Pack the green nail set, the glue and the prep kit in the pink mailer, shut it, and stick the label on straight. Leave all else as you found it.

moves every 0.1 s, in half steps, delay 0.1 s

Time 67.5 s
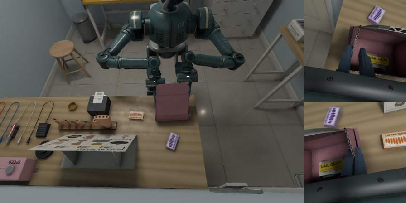C560 R497701359501569428400500499002e422666412 L543696363499569427400499501019e615676410

L521484505491530491500
L521494495490534489506
L521496491488534490500
L521496493489534492506
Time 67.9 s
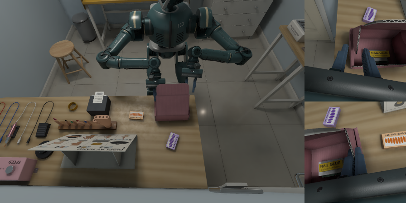C560 R497702359500570428400500499002e423667412 L547691366488564424402506521032e626673416

L521496493489534492500
L519496493488536490506
L517496493490536489500
L513498494491534491507
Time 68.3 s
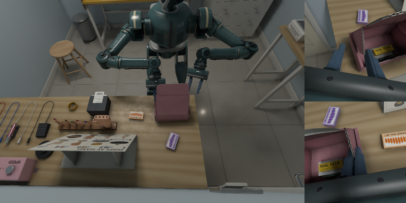C560 R497702359500570428400499499002e423667412 L551690364473559424411515544044e636671426

L507498495489534492500
L501500494489534492507
L499502494488536490500
L495502497488536490508
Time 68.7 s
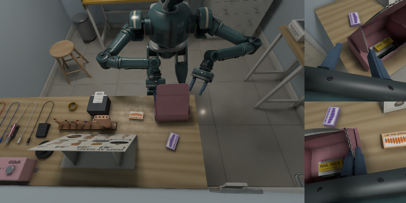C560 R497702359500570428400499499002e423667412 L553689363458555428426525562058e643670434

L493502497489534492500
L491502497489534492507
L493502495488536490500
L493502497488536490508
